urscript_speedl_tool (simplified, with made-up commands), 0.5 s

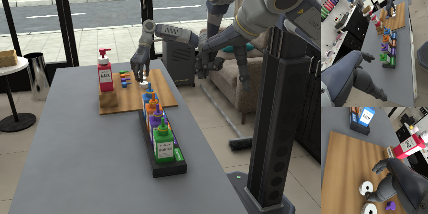R -100 559 1384, 0 100 -1, -39 -1 -92, 61, tips 15 9 125, 23 85 126, 7 85 126, -10 40 66, -21 39 59. L 135 276 655, 0 100 0, 70 0 -72, 96, tips 15 12 123, 23 -106 124, 6 -106 125, -10 -40 66, -21 -39 60. Base. Camera 627, -2 46 89, 100 3 0

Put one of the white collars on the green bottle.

right: speedl(in_tool([-0.013, -0.021, 0.025, 0.00, 0.00, 0.00]), a=5)
right: rq_move(92)
right: set_thumb([0.000, 0.000, 0.000])
right: set_index([0.000, 0.000, 0.000])
right: set_middle([0.000, 0.000, 0.000])
right: set_ring([0.000, 0.000, 0.000])
right: set_little([0.000, 0.000, 0.000])
left: speedl(in_tool([0.000, 0.000, 0.000, 0.00, 0.00, 0.00]), a=5)
left: rq_move(0)
left: set_thumb([0.000, 0.000, 0.000])
left: set_index([0.000, 0.000, 0.000])
left: set_middle([0.000, 0.000, 0.000])
left: set_ring([0.000, 0.000, 0.000])
left: set_little([0.000, 0.000, 0.000])
set_base([0.000, 0.000, 0.000])
